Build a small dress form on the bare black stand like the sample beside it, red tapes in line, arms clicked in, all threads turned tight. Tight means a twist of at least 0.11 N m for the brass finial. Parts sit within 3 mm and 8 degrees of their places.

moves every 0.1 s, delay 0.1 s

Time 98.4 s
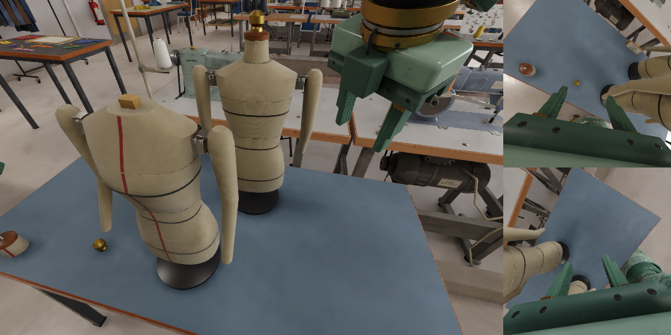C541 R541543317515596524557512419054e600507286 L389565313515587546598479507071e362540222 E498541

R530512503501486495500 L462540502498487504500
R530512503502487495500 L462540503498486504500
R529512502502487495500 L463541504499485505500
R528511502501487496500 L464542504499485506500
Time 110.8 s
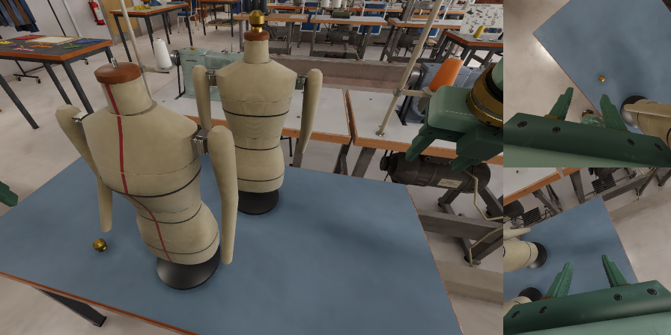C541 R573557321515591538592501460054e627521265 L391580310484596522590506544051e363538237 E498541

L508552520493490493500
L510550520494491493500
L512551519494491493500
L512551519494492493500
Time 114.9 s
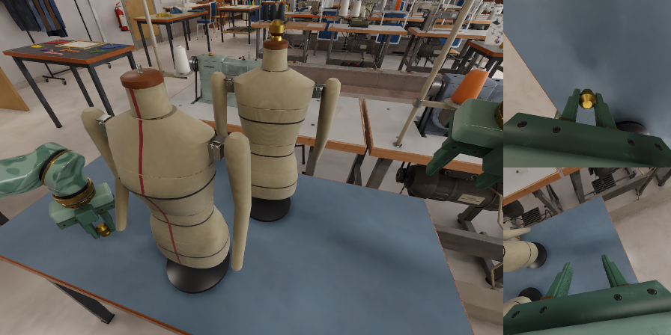C537 R586559308521591535584501446054e631522245 L416625339500600500586500550026e378548280 E507538

E599464
E577472
hold
hold
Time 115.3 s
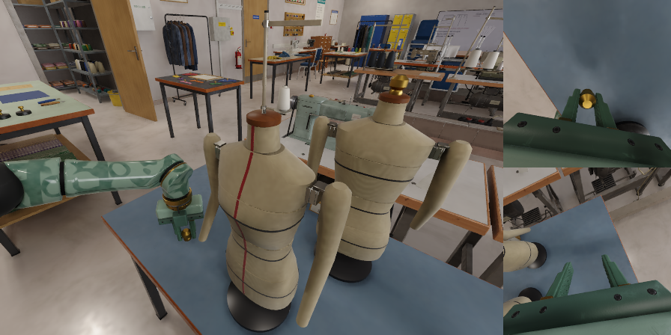C530 R609562272532591526560501420054e628525197 L460627360500600500599500517026e404551319 E527531

hold
hold
hold
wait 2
R496497504501498500500 L499486495499498498500
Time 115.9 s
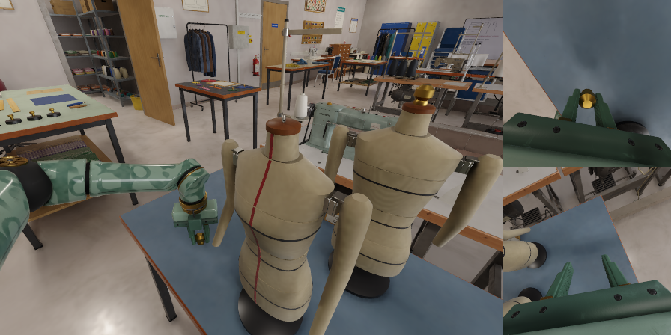C530 R610562269533591525558501419054e627526194 L463628361500600500599500514026e406551321 E529530

R491493510503496500500 L497471490498496496500
R483487518505492499500 L494459483496492493500
R476483526508488498505 L493453476493489491500
R470481531510486498500 L494450473492487491500
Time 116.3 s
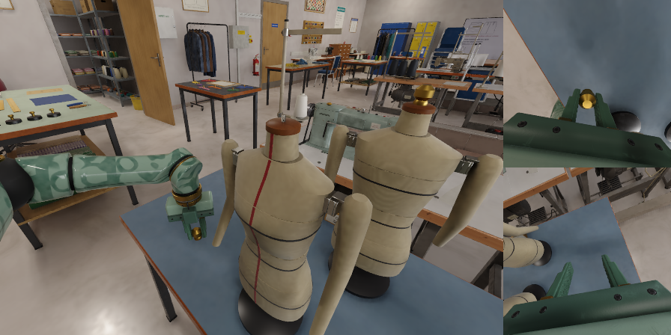C529 R605558275531589532565505424056e627523200 L461615356507600497597494523026e397547315 E529530

R467480532511485498503 L496449471491486491500
R466480532511484499500 L498449471490485492500
R466480531511483499503 L500450472490485493500
R466480529512483498500 L503451474491485494500
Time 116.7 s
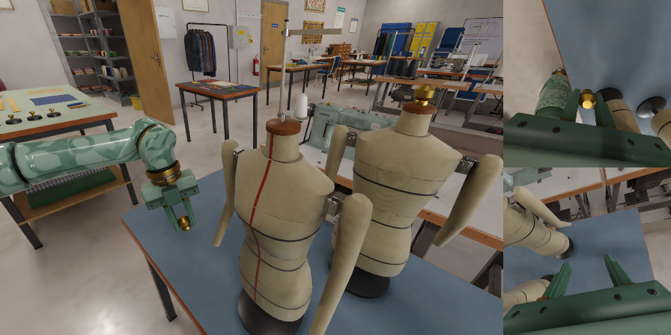C529 R591550289524582551580513442065e625521210 L460594344521597488589486544026e389543307 E529530

R465481527512483498503e495496517 L506451476492486495500
R465482524512483498500 L509452478492487497500
R465483522511483499503 L511452480493487499500e503488504
R465484521511483499500 L514452482494487500500e508485508
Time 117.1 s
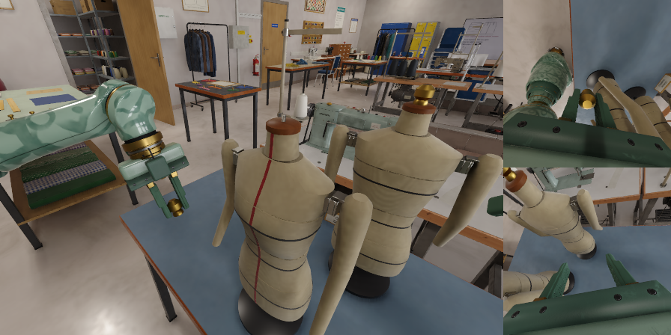C529 R576542300512572568592517466071e622519217 L463574335529594484577487563026e388540306 E529530

R465485519512483499503 L517452483494487501500e513484510
R464486516512483498500 L520454485495487502500e518482514
R465487514512483498503 L522454487496488503500e522479516
R465487512512483498500 L524454488497488504500e529473517
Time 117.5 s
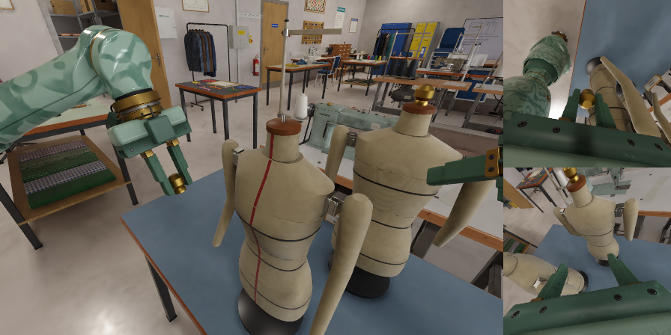C530 R561536308496560580598518492077e620521224 L470554329530594483563494577026e395532312 E529530

R465489510512484499500 L527455489498488505500
R464490509512483499500 L530457492499489507500
R464491507511483499500 L532458494500489508500
R464492505511483498500 L535459496502489509500
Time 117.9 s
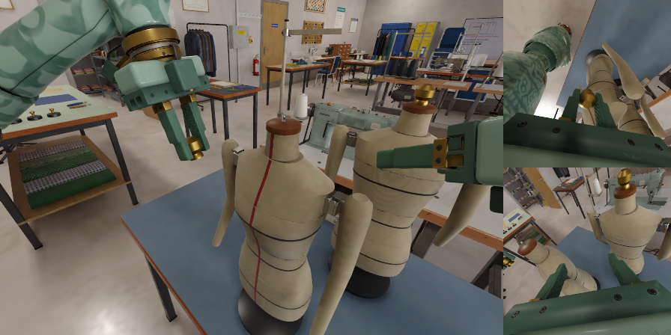C530 R546532312477547585597515518077e619525231 L482535325524596485549501587026e411518318 E529530

R462493503512483498500 L537460497503488509500
R462495502512484499500 L540464499504489510500
R462497503511484499500e492513518 L542469501505489511500
R464499504510485499500e491510517 L540479502506490511500
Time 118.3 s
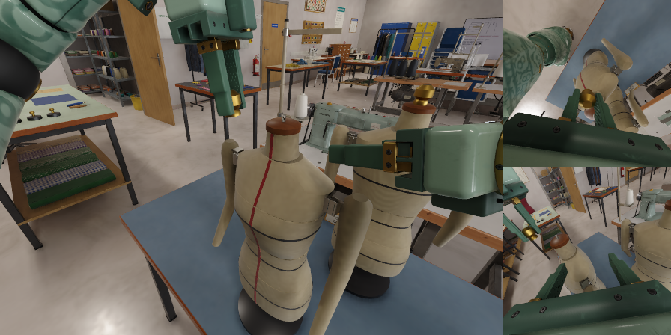C530 R530530314458534584590507542077e615530238 L498519325511599492534503594026e434499315 E529530

R468500505509487499500 L534491502506492509500
R475501507506492499500 L522505502505495506500
R484503509503496500500 L511515502
R491502506 L503513502501500501500
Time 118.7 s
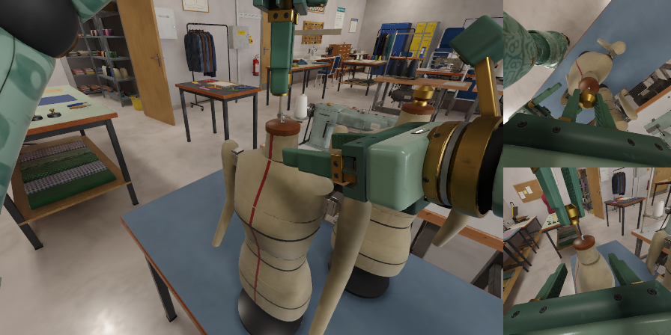C529 R518530317446527580583500556077e611533245 L511518326499600500523500597026e447495313 E529530

hold
hold
hold
R495501510500500499500 L500502499
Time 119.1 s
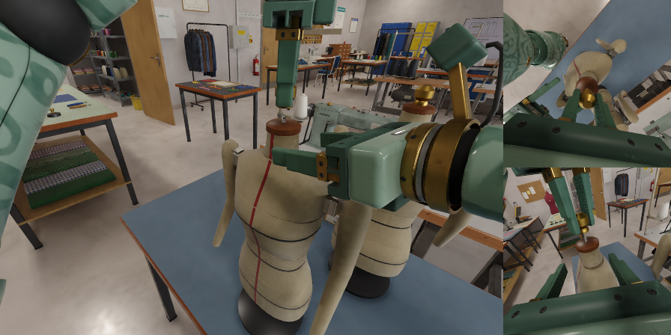C529 R517531318445526580583500556077e611534246 L511520326499600501523499597026e447495314 E529530

R490502520500501499500 L500505500499500499500
R488502522 L499507500
R489503518 L499507500
R491503514 L500507499
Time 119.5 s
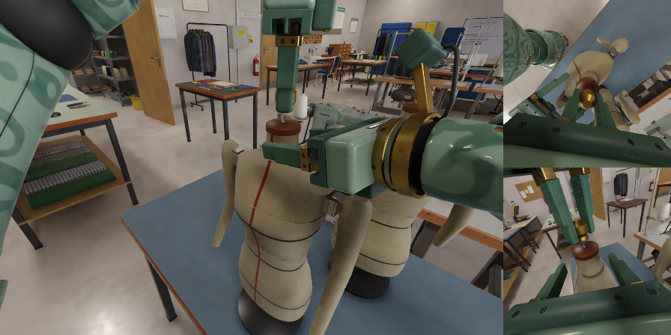C530 R513532325446527580583499556077e605534251 L511522326500600500523500597026e446498315 E529530

R493503512 L500507498
R495501507 L500504499
hold
L500501499499500500500
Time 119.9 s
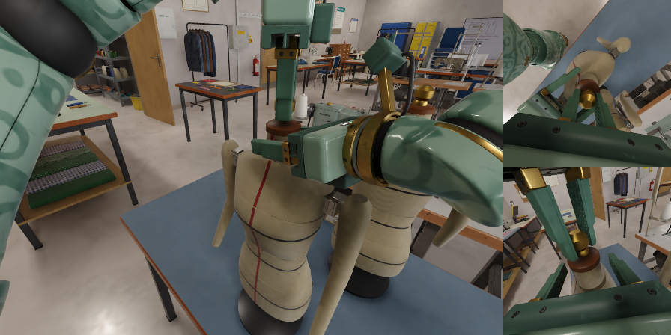C530 R510533330446527580583499556077e603535254 L511525326500600500523500597026e446499316 E529530

R500500499501500500460
R500500499500500500460
R500500499500500500460
R499499499500500500490
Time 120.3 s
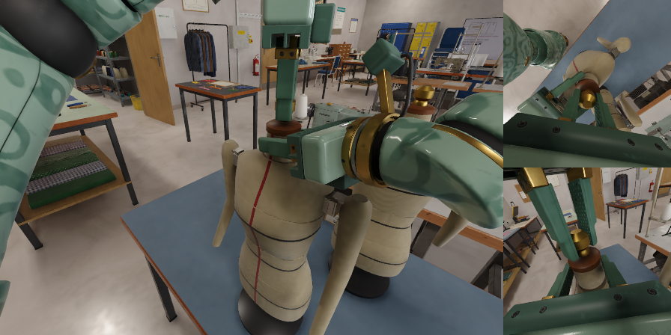C530 R510533330446526580583499556047e603535254 L511525326500600500523500597026e446499316 E529530

R499499499500500500490
R499499499500500500490
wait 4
L500501499500522500500
L500501499500545500500
L500501499500554500500
